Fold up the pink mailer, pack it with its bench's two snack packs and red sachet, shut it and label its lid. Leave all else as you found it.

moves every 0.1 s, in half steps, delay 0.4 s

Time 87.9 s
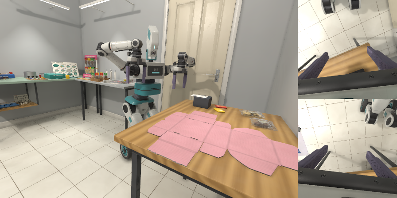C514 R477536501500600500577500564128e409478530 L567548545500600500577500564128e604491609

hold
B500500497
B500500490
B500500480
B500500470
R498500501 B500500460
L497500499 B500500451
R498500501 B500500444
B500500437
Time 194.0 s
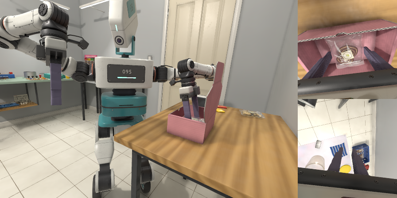C514 R430535347507597475557476422030e357481394 L556570401521597485557500582106e596511461

hold
hold
hold
hold
L498462501
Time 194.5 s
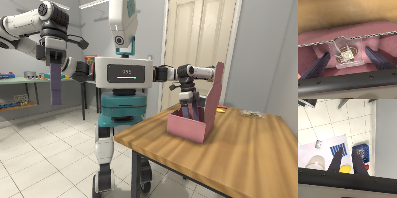C514 R430535347507597475557476422030e357481394 L556573401521597485557500582125e597512461

L497426503
L494414506
L496418512
L499420522e495466504
L499428528e498468511
L498456520
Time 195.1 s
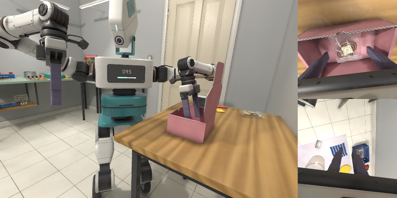C514 R430535347507597475557476422030e357481394 L555563401521597485557500582125e596510461

hold
hold
hold
hold
B500500507
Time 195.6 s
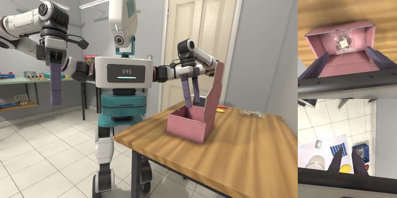C514 R430535347507597475557476422030e357481394 L554546406521596485557500582125e595502462

B500500518
L502500499 B499500531
R502500499 L503500501 B498500543
R503500501 B498500553
R503500501 B499500562
R502500499 B499500568
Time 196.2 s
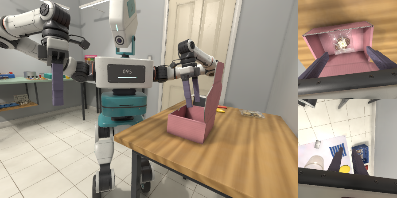C514 R435535346508597476560476424030e361481389 L557546409522597486554500584125e596502469

L501500502 B498500573
B498500575
B498500575
B498500572
R500500500 B498500568
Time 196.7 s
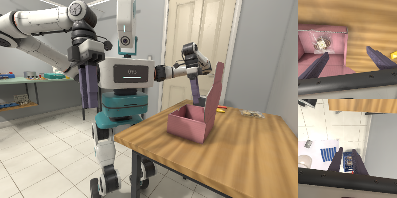C514 R464536344513597478576476439030e384481369 L569546434525597491533500594125e592503503

B498500561
B498500553
L499500498 B499500542
B499499531
R497500499 L501500497 B500499518
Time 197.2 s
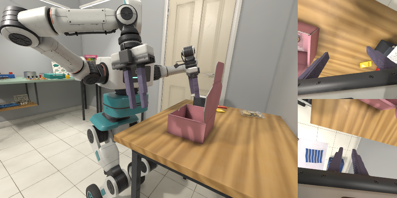C514 R495535351518597482588476460030e409481355 L574546464526597497509500600125e582503533

hold
R497500499 L499500498
hold
hold
hold
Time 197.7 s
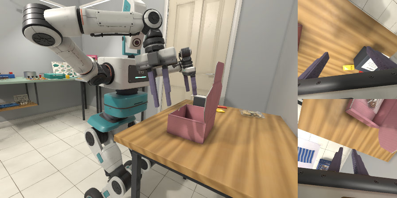C514 R512535358521597485593476473030e426481349 L574546481526597501494500600125e572502550

L540504492499506496500
L581508482497512491500
L599510480499514490500
L599510480498514488503
L600510477498514488500
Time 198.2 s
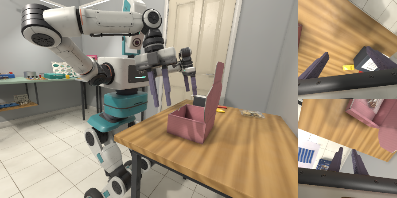C514 R512535357521597485593476473030e426481350 L575546480526596501495500600125e572503550

L603510478496516489500
L605510478496516489500e502502495
L605508478497514486500
L604508476497514486500
L603510478496514489500
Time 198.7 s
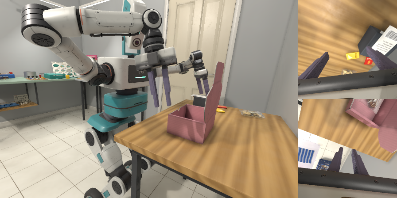C514 R512535357521597485593476473030e426481350 L602549475534594496508502600128e573507549

L603508478495514487500
L600508477497516486500
L596508478497516486500
L594508479496514489500
L591506480495514487500
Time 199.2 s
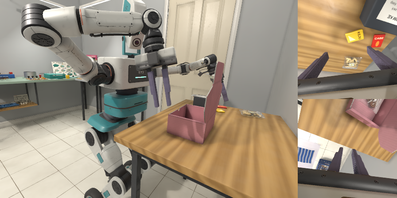C514 R512535357521597485593476473030e426481349 L630551469542590488521503598128e575509545

L586506480497514486500
L581506482497514486500
L576506481498514488500
L571506483496514489500
L560504485496514489500
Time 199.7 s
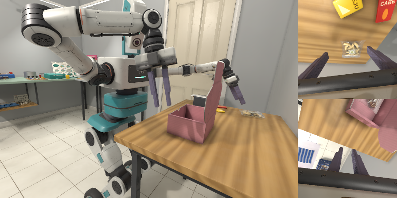C514 R512535357521597485593476473030e426481349 L655554464549585480535502594128e578511536

L538502493497508491500
hold
hold
hold
L497526503
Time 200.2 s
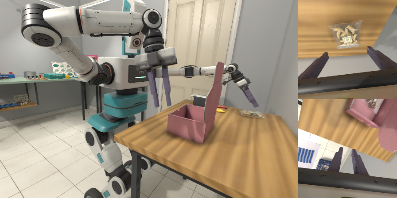C514 R512535357521597485593476473030e426481350 L673555460553580471547500588128e580513527

L496550506
L496562506
L496558501
L498550501
L499540503
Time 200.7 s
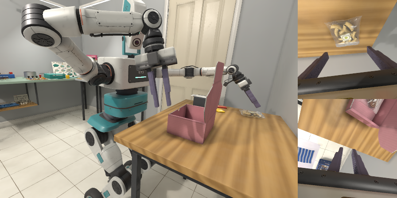C514 R512535357521597485593476473030e426481349 L674557460554579471547500588128e580514528

L499522503
L500506500
hold
L499500498501502502497
hold
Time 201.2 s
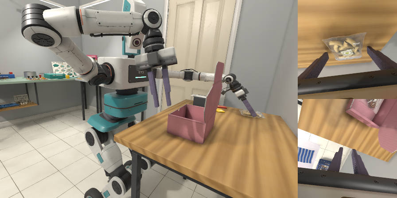C514 R512535357521597485593476473030e426481349 L673573461554579471547500588128e579520531

L500500500500500500500
hold
L500500500500500500497
hold
L500500500500500500497
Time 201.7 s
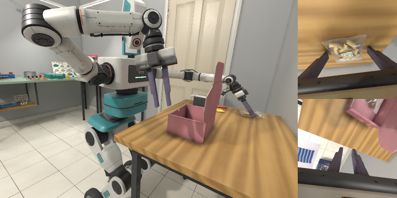C514 R512535357521597485593476473030e426481349 L673573461554579470548500588125e580520530

hold
L500500500500500500497
hold
L500500500500500500497
hold
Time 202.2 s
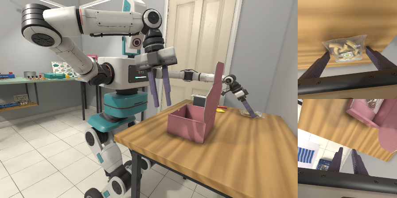C514 R512535357521597485593476473030e426481349 L673573461554579470548500588119e580520530

L500500500500500500497
hold
L500500500500500500497
hold
hold
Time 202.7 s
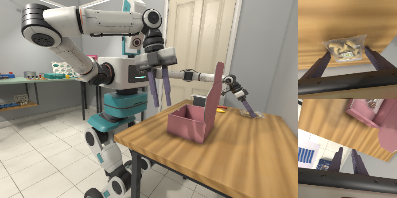C514 R512535357521597485593476473030e426481349 L673573461554579470548500588110e580520530

hold
L500454500
L497412499
L480398497
L456414495
L431440491e488470543
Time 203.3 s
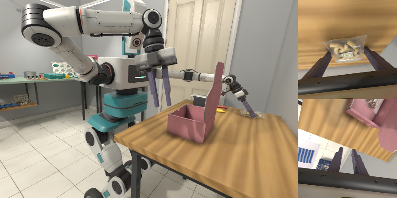C514 R512535357521597485593476473030e426481349 L673573461554579470548500588108e580520530

L411464487500502500500
L399484485
L395490486501502502500
L395494484501504502500
L395494484
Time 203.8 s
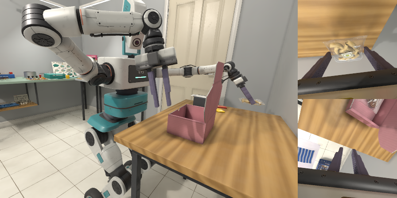C514 R512536357521597485593476473030e426481349 L664551460554579470548500588108e578511535

L395494484501504502500
L395492484
L395494484501504502500
L395494484
L395494484499502503500
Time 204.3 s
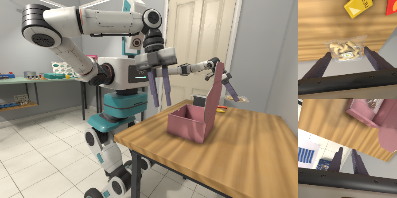C514 R512535357521597485593476473030e426481350 L633547455554578469550500587108e574510546

L393494481499504503500
L396494476
L398494470501504502500e512472451
L405496455
L413498442501504502500
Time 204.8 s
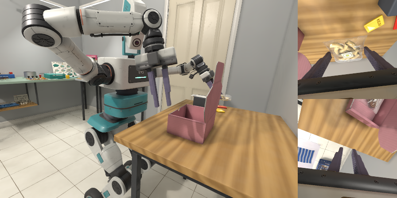C514 R512535357521597485593476473030e426481350 L607545452553578468552500586108e574508546

L425500427
L434500417
L441500411500504500500
L443500410
L445500411
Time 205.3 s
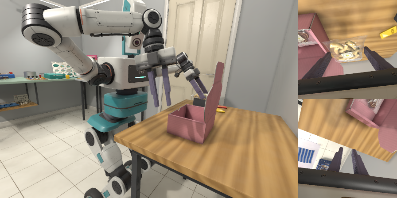C514 R512536357521597485593476473030e426481350 L579543439552579466554500584108e579501524

L446500413498502501500
L452500426
L462502441
L472520452500502500500
L482542462
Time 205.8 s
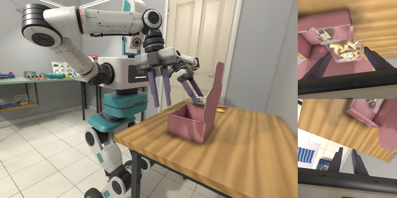C514 R512535357521597485593476473030e426481350 L563543415552579466555499583108e575496493

L492558477
L502564493
L504562499
L504556499
L503546497
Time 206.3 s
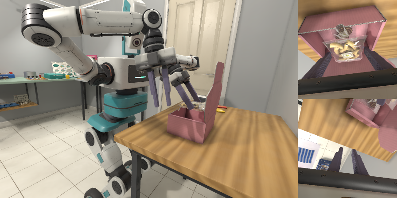C514 R512535357521597485593476473030e426481350 L555548401551579466556499583108e570498481

L502534499
L502518499
L500506500500500500519
hold
hold
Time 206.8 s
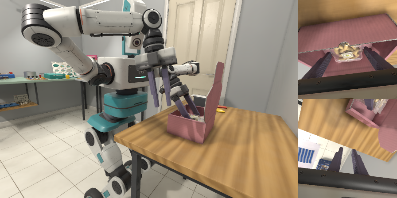C514 R512535357521597485593476473030e426481349 L556565400551579465556500583108e571506479

hold
hold
hold
L498456501
L498414505
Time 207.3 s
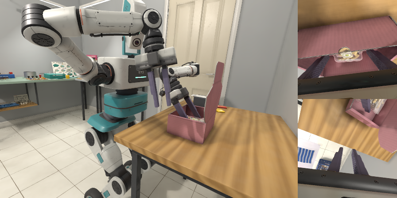C514 R512535357521597485593476473030e426481349 L556566400551579465556500583127e571507479

L506404523
L522418543
L539446567501500502500
L551474584501498504497
L557492594503496508500
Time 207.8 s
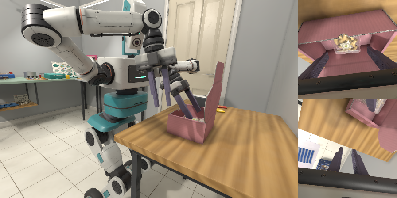C514 R512535357521597485593476473030e426481349 L556554401551579465556500583127e571502480

L558498596507494513500
L559500594509492514500
L561502593509492514500
L561504593509492514497
L564506592507492514500
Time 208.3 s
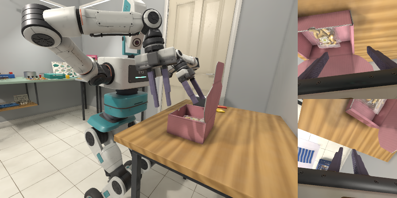C514 R512535357521597485593476473030e426481349 L570544424547582467555502584127e578498509

L569510588507490514497
L574512582508490512500
L576516577508492512497
L579516572507492514500
L578516570507492514497
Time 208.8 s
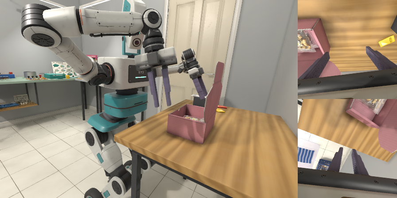C514 R512535357521597485593476473030e426481349 L587545450537590476548503588118e577504537

L575518569508492512500e487504530
L573518567508492512497
L572514566507492513500
L570516564507492513497
L566516561508492512500
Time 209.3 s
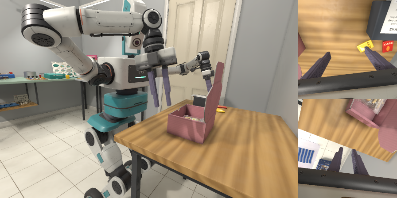C514 R512535357521597485593476473030e426481349 L608550470526595485542503591112e573508550

L563514558508492512497
L562514554507492513500
L559514553507492513497
L556512550508492512500
L553512547508492512497
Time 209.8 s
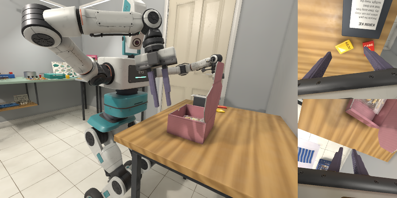C514 R512535357521597485593476473030e426481350 L626554488513599492535502594103e573509549

L546510541508494510500
L528506524506496506497
hold
L502498499501500497497
hold
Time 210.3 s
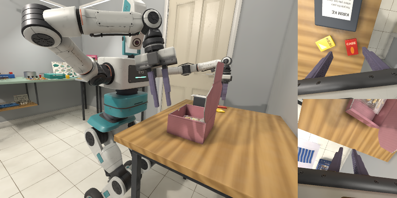C514 R512535357521597485593476473030e426481350 L641557501500600499528501596097e577508539

L500500500499500498497
hold
L500500500500500500497
hold
L500500500500500500497
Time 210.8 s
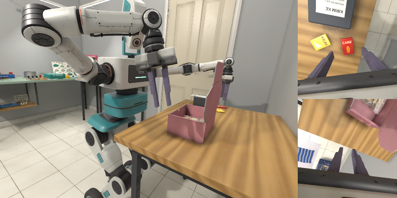C514 R512535357521597485593476473030e426481350 L642557502500600500528500596088e578508537

hold
L500500500500500500497
hold
L500500500500500500497
hold
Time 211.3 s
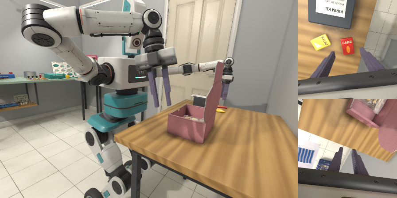C514 R512535357521597485593476473030e426481349 L642557502500600500528500596082e578508537

L500514500500498500497
L499538503
L499556503500498500500
L498560501
L498556501500498500500
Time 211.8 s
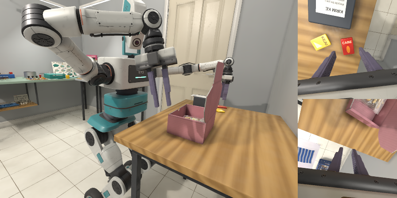C514 R512535357521597485593476473030e426481349 L642558502500600500527500596073e578508537

L498546501
L500530500
L500514500
hold
hold
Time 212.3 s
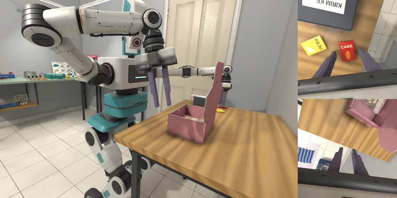C514 R512535357521597485593476473030e426481350 L641573503500600500525500597073e577514541

L500500500500500500497
L500500500500500500496
hold
L500500500500500500497
hold
L500500500500500500497
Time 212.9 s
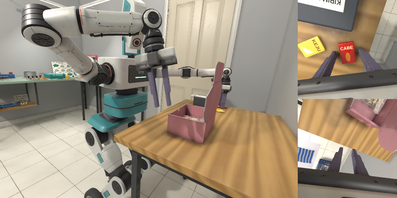C514 R512535357521597485593476473030e426481349 L641575503500600500525500597069e577515541

hold
L500500500500500500497
hold
L500500500500500500497
hold
